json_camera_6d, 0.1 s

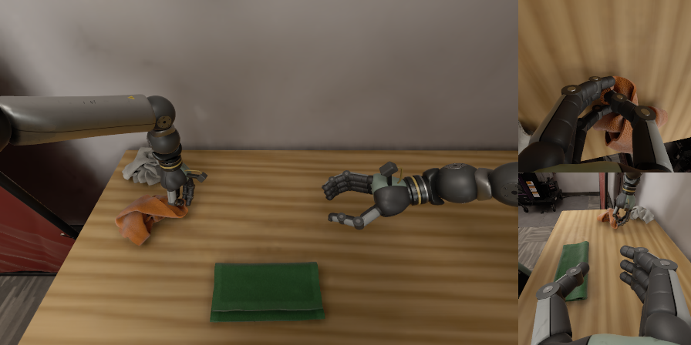R 170 71 525, -91 22 35, 5 -80 60, 47, tips 0 -33 145, 23 31 147, 0 32 146, -23 31 147. L -244 87 732, -3 74 68, -24 65 -72, 0, tips 0 7 143, 23 5 142, 0 -9 148, -23 9 142. Base. Head 0 49. Camera 1444, 0 -66 -75
{"right": {"position": [0.170, 0.071, 0.525], "rotation": [-0.410, -0.566, -0.715, 0.045, -0.796, 0.604], "gripper": 0.047, "thumb": [0.000, -0.033, 0.145], "index": [0.023, 0.031, 0.147], "middle": [0.000, 0.032, 0.146], "ring": [-0.023, 0.031, 0.147]}, "left": {"position": [-0.244, 0.087, 0.732], "rotation": [0.969, 0.186, -0.161, -0.245, 0.650, -0.720], "gripper": 0.000, "thumb": [0.000, 0.007, 0.143], "index": [0.023, 0.005, 0.142], "middle": [0.000, -0.009, 0.148], "ring": [-0.023, 0.009, 0.142]}, "base": [0.000, 0.000, 0.000], "head": [0.001, 0.850]}

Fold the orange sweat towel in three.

{"right": {"position": [0.170, 0.071, 0.526], "rotation": [-0.410, -0.566, -0.715, 0.045, -0.796, 0.604], "gripper": 0.046, "thumb": [0.000, -0.033, 0.146], "index": [0.023, 0.030, 0.147], "middle": [0.000, 0.031, 0.146], "ring": [-0.023, 0.030, 0.147]}, "left": {"position": [-0.245, 0.082, 0.726], "rotation": [0.969, 0.186, -0.161, -0.244, 0.648, -0.721], "gripper": 0.001, "thumb": [0.000, -0.008, 0.134], "index": [0.023, 0.006, 0.141], "middle": [0.000, 0.006, 0.141], "ring": [-0.023, 0.010, 0.141]}, "base": [0.000, 0.000, 0.000], "head": [0.001, 0.852]}
